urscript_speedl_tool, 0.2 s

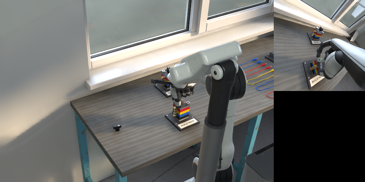R 194 1034 1331, 2 100 4, 23 -5 97, 5, tips 12 47 154, 38 83 157, 9 64 98, -14 59 88, -30 58 79. Base. Camera 1128, 0 59 81, 100 0 0

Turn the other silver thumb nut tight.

speedl(in_tool([0.000, 0.000, 0.000, 0.00, 0.00, 0.00]), a=5)
rq_move(255)
set_thumb([0.021, 0.028, -0.005])
set_index([-0.018, -0.023, -0.010])
set_middle([0.000, 0.000, 0.000])
set_ring([0.000, 0.000, 0.000])
set_little([0.000, 0.000, 0.000])
set_base([0.000, 0.000, 0.00])
